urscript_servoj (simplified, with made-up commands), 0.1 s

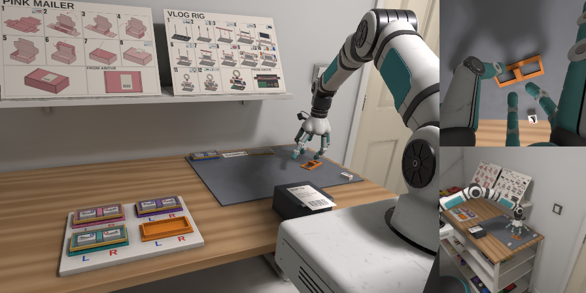R joints 25 55 65 2 57 116, 692 -289 61, 6 0 -100, -78 -62 -4, 43, tips 0 -30 147, 113 -37 129, 17 24 146, -17 24 146, -113 -37 129. Torso joints 701. Base. Camera -149 446 453, 87 -36 -34, -37 -93 4
servoj([0.4384, 0.9514, 1.1415, 0.0302, 0.9958, 2.0212])
rq_move(185)
set_thumb([0.000, -0.030, 0.147])
set_index([0.113, -0.037, 0.129])
set_middle([0.017, 0.024, 0.146])
set_ring([-0.017, 0.024, 0.146])
set_little([-0.113, -0.037, 0.129])
set_torso([0.701])
set_base([0.000, 0.000, 0.0000])

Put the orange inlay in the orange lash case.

servoj([0.4405, 0.9650, 1.1164, 0.0227, 1.0195, 1.6742])
rq_move(179)
set_thumb([0.000, -0.031, 0.147])
set_index([0.113, -0.036, 0.129])
set_middle([0.018, 0.025, 0.146])
set_ring([-0.018, 0.025, 0.146])
set_base([0.000, 0.000, 0.0001])
